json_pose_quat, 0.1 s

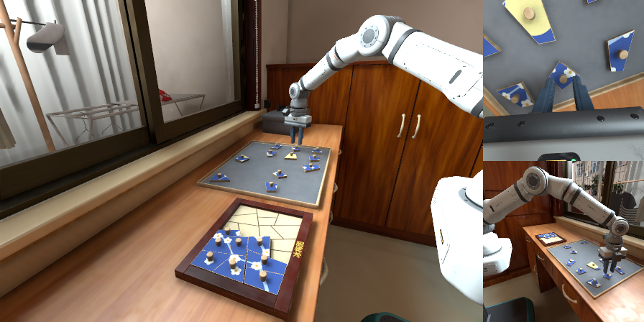R 652 -350 50, 0 1 -100, 98 -17 -1, 26. Camera 289 633 369, 53 -76 -37, -83 -56 -3
{"arm": {"position": [0.652, -0.350, 0.050], "rotation": [0.006, -0.766, -0.642, -0.002], "gripper": 0.026}}

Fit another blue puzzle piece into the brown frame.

{"arm": {"position": [0.652, -0.349, 0.049]}}
